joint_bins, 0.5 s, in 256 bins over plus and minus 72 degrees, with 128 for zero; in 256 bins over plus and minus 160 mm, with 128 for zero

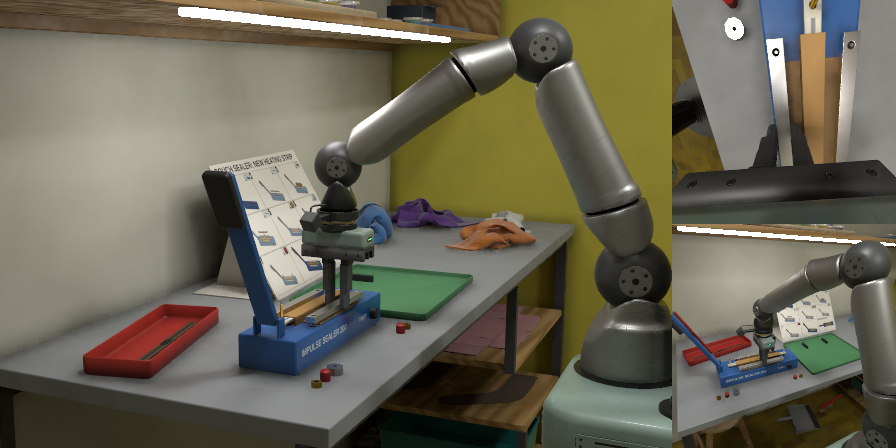R joints -12 19 7 108 -3 54 -69, 487 145 80, 0 0 -100, 100 0 0, 15. Torso joints 388. Camera -116 1472 452, 41 -90 -17, -91 -42 1

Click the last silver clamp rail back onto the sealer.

128 131 128 129 127 124 129 0 128
